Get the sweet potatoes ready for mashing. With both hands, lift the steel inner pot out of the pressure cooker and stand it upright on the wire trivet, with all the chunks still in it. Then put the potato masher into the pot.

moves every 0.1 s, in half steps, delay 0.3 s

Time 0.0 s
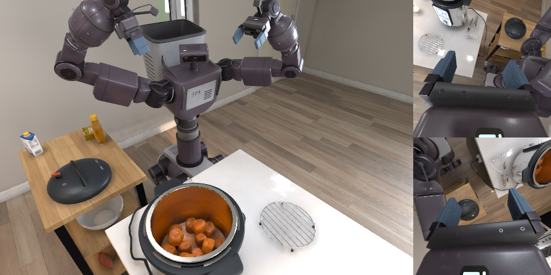C536 R440566467533594490542476413094e362582483 L537566496444558441427498568094e608609549

hold
R502504498e503508488 L502506498
R506516494e512526465 L506518494e510512504
R507532490502500502500e519546447 L507534490502500502500e520522501
R509544490e525562441 L509546490e524532493
R508552494502500502500e525570441 L506556492502500502500e527542487
R504552498502500502500e520566459 L504556496e527542485
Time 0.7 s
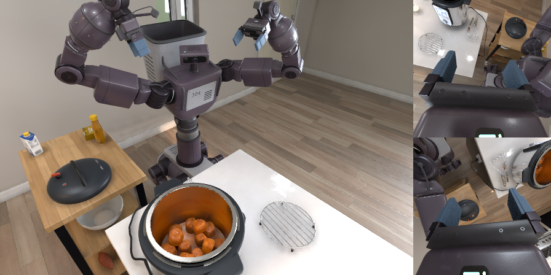C536 R441569466533594490542477412094e364587477 L538570495443558441427497568094e610611550

R500548498e511554485 L502550500e525540481
R500542498e504546506 L502544500500500500500e523536477
R500540500e503542518 L500540500e521534475
R500540500e503540524 L500540500e521534473
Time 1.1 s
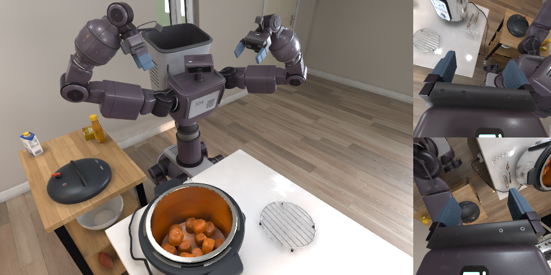C536 R442581464531595492542478412094e369601468 L539582493443558442427496568094e616621546

R500538500e505538526 L500538500e519532471
R500536500e505538528 L500536502e517530471
R498536502e506538534 L498536502e517528473
R498538504e506540538 L496538502e517528473
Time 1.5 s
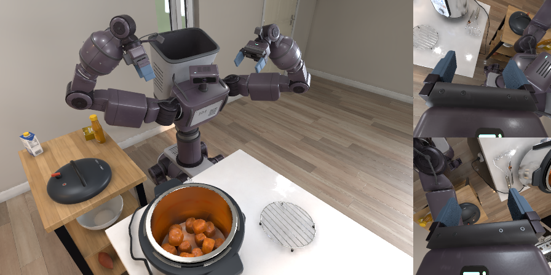C536 R442590464531595492542478412094e369610472 L539591493443558442427496568094e620628541

R504540498502500502500e513540525 L496536504e515526471
R523552475506500506500e524536495 L496536506e515526471
R534556458510500507500e533530472 L494532508498500498500e511522471
R532544462508500508500e533526472 L492522508e507512472
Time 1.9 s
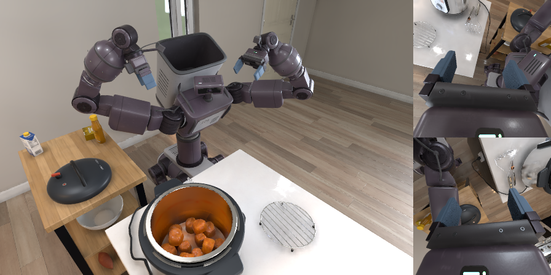C536 R442598464531595492542479412094e371618479 L539599494443558442427496568094e624634535

R515522481504500504500e523516485 L489508511498502498500e501500484
L491498510
L494496506498500500500
hold
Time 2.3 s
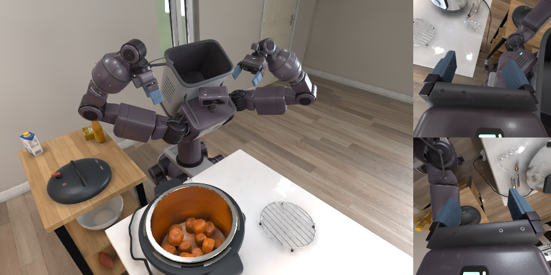C536 R449607457527596498543486411094e377624474 L537604495444558441427497568094e625637529

hold
hold
R504500464500512496460e504510464 L497496476508496506460
R506500426498526490460e508522425 L494490450519492511460
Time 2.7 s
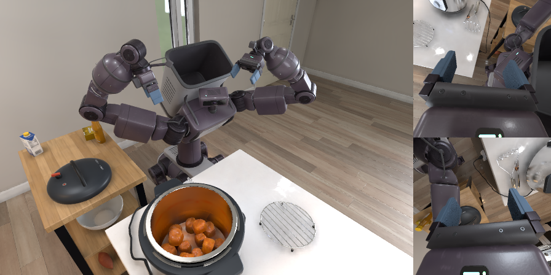C536 R448607457527596498543486411094e377624474 L537604496444558441427498568094e625636530

R512506387499536484460e512526421 L492494418527488515460
R516504373499540480500 L491496406529484517500
R514498373497544478500 L488494411527480517500
R512498371497544476460 L485496409525478517460
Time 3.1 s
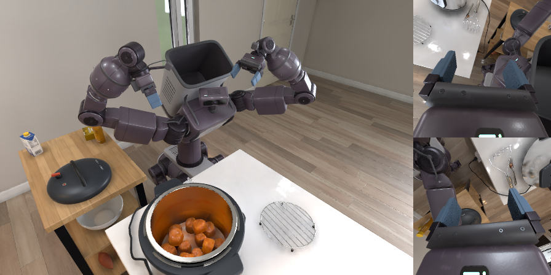C536 R450607443532594492527483405093e379628462 L536602486443561445424485563094e622635525

R511502365499544474466 L487504403525476517460
R515504361501544474500 L489510398525474517466
R515500365503542472500 L487512401523472517500
R511500367503542470500 L485512403521470517500
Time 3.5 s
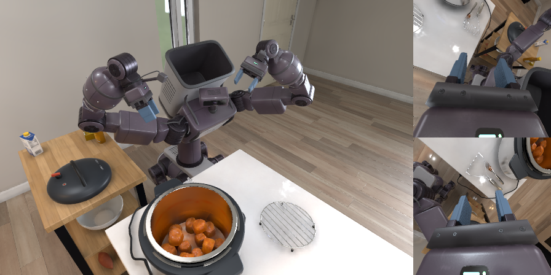C536 R453607415544587480493481402036e381629456 L533602466443565449418464545053e615633516

R511504365502540468500 L483516395519466517500
R513506365504540468500 L482522389519464517500
R513508365506538468500 L482526381517460519500
R512512369506536466500 L480528377513454521500
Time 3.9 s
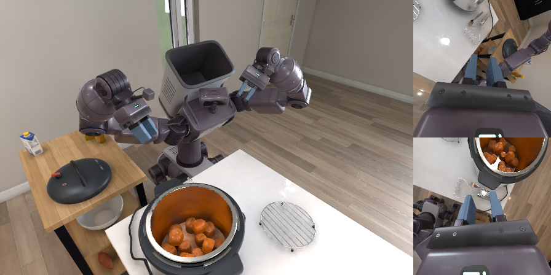C536 R456607387554578467460489409030e386629448 L530605444447567448416449519022e607631508

R510516377506532466500 L476530375509450522500
R509520389506530468500 L474530375507448524500
R507526404505526472500 L470528375501446528500
R506528416505522474500 L466526378496444532500
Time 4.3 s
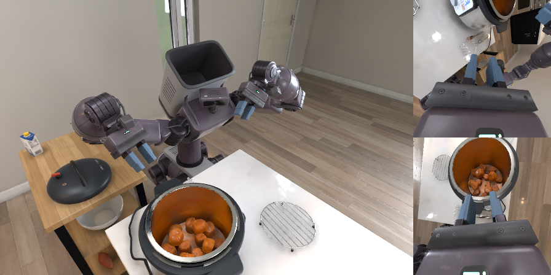C536 R458610359561566457438507422030e392632437 L526612418456566439424437487022e595631498

R506530426503514480500 L462520388490448533500
R505532436501508488500 L459516402484454533500
R503530446 L460510422484464531500
R504522458 L465504444483472527500
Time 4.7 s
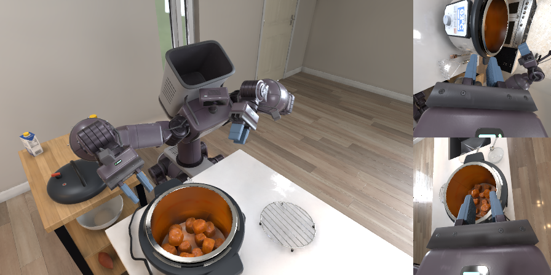C536 R460616341566556450429523433030e398638428 L519617393470557424450422462022e579631490

R503514476500502500500 L478500469489484517500
hold
hold
L500498502
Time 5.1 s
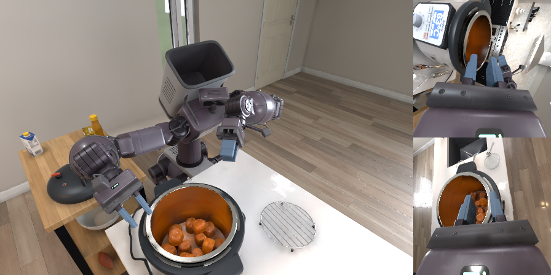C536 R461621331566555449429525434030e403643422 L512619380478544413473412462022e569633485

hold
Le502486506
Le503472512
L498498502e501460518
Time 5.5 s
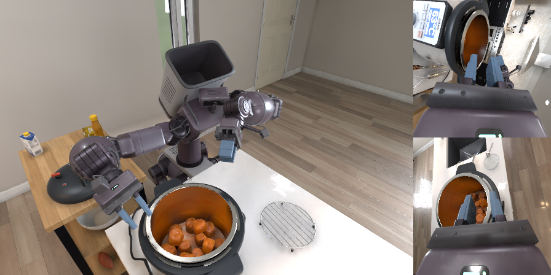C536 R461621332566555448428524435030e402643422 L512619380478543413473411463022e569633485

Le499460518
Le497462518
Le497464520
Le493462518
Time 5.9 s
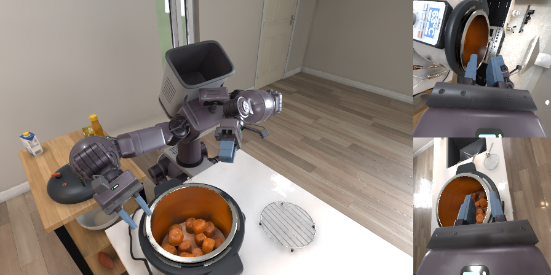C536 R461620332566555448428524435030e402643422 L512619380478543412473411463022e569626488

L498500502e489464517
R502504496e504504496 L500510496e487472515
R509512490e507512490 L500522490e486486505
R517526481 L499542480
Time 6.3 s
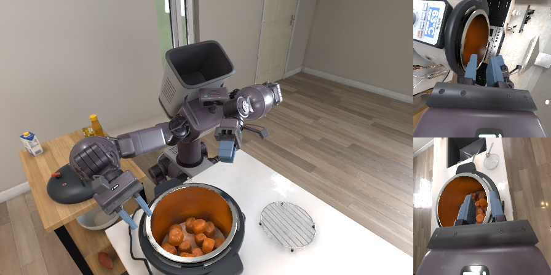C536 R461621332566555449428524435030e402643422 L512619380478543412473411463022e567618492

R523532475 L499548470500500502500
R517530481 L491548474
R515528485498500500500 L491544474
R513530489 L493540474
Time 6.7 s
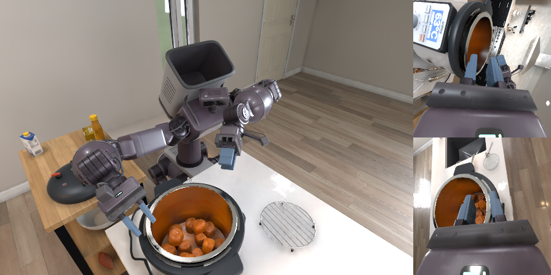C536 R464625328566555449428524435030e405646419 L512626376478543413474411463022e565619491

R510532496 L491534474
R504526502 L487520479
R500518504 L485508483
R500516502 L489508487
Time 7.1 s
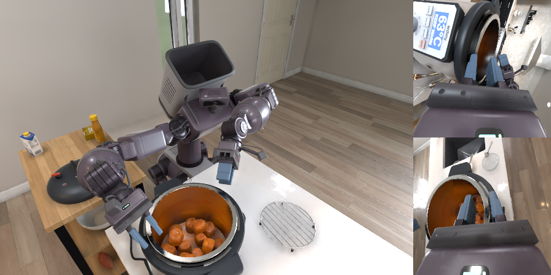C536 R467632326566555448428524434030e404646420 L510635370477543413474411463022e561625487

R500516500 L498516494
R500512500 L500524498
R502508500 L496520492
L491508488496500502500
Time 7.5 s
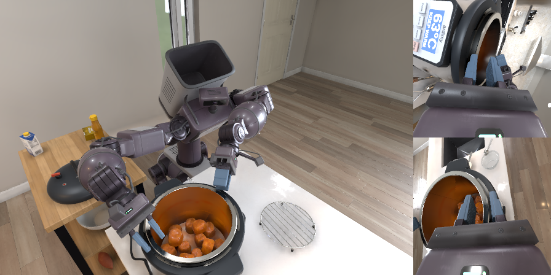C536 R467635327566555448428524434030e402643422 L508636368477542412474411463021e558627485

R500502498 L489506487490500506500
R500502500 L493502488485500511500e508508498
R502502502 L496500492481500513500e518514495
L496498494481500515500e526522497
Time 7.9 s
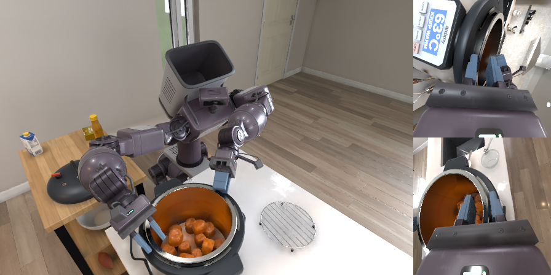C536 R467636327566555448428524434030e402643423 L507638367477539411476409466021e558628485

R502506500 L498498496481500515500e526526495
L498496498481500515500e526536491
R500506500 L496496498481502515500e527552487
R502508500 L496496496483502513500
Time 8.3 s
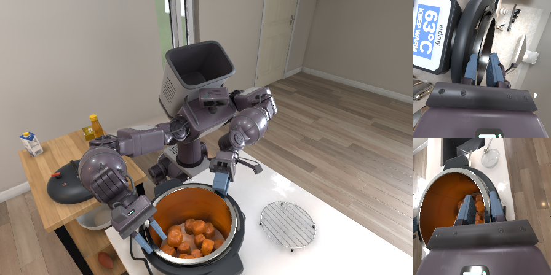C536 R468637327566555448428524435031e401642423 L507638366474525407485403479022e563632484

L498496496
L496496496496500504500
hold
hold
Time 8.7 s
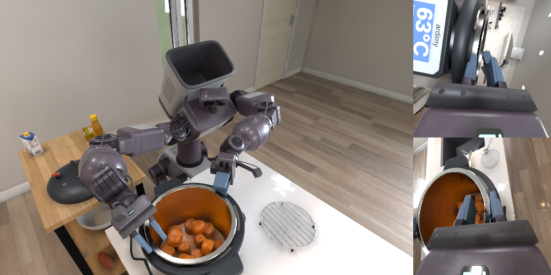C536 R468637327566554448428523434031e401642424 L507638367472513405492401489023e568640482

R502508500502498500469 L498500496498500502477
L498504498496500504500
L500508500496500504500
R502508500502500500500 L500512502496502504500
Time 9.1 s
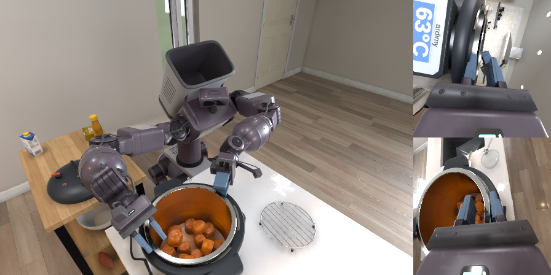C536 R468637327566554448428523434031e401642424 L507638367473512405492401490022e568641482

L500504502496502504500
L496500500496500504500
R510502507 L494500496
R512502509 L492500494e486492497
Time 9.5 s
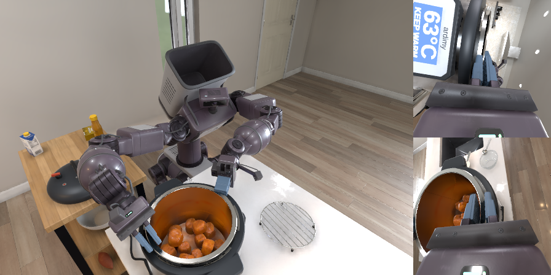C536 R467637326565554447428523435014e401641424 L508640367472509404494400492004e571645482

R515500511 L490500493e482482499
R517496511 L490496491e480482499
R517492511 L490492491e480490497
R517484513 L490484491e478494495
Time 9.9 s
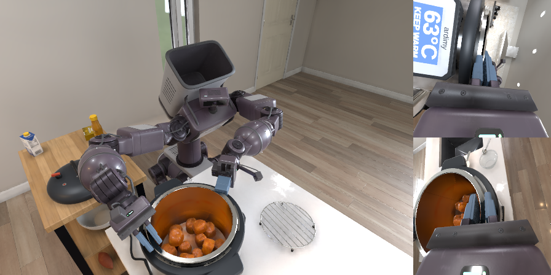C536 R467637326564555447427522435014e401641424 L508640367472508404495400493004e571645482

R515476513 L486476493
R513468515 L484470495
R513476515 L484480495
R515488513 L486492493
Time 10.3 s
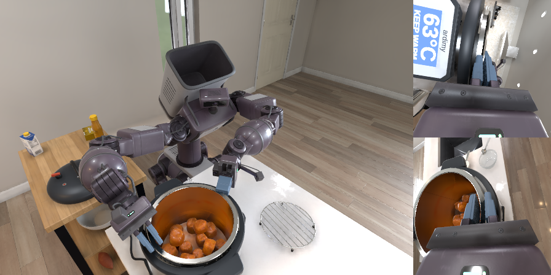C536 R467636326564556447427522435014e402643423 L509638367472508404495400493004e571643482

hold
hold
R513476513 L484480495
R513460513 L484464495
